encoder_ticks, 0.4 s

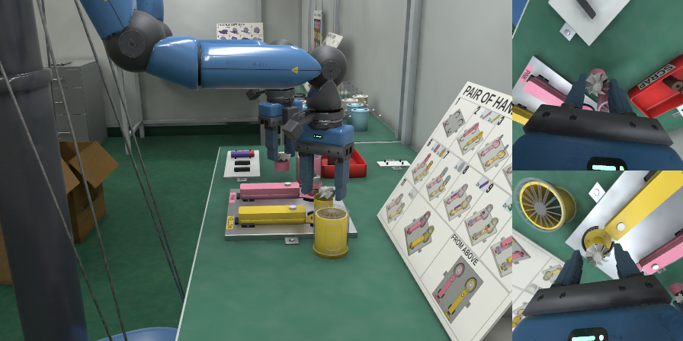R joints -11 15 72 0 -86 -49, 521 -131 876, 1 0 -100, -86 51 -1, 58. L joints -15 2 88 0 -90 -35, 436 119 873, 0 0 -100, 77 64 0, 41. Torso joints 828. Base. Camera 462 -999 1201, -7 95 -31, 100 7 -2
1925,2222,2864,2049,1064,1495,58,1875,2072,3053,2048,1022,1647,41,828,0,0,2048

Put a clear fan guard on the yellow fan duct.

1931,2224,2896,2049,1022,1489,78,1782,2155,3051,2049,938,1740,30,828,0,0,2048
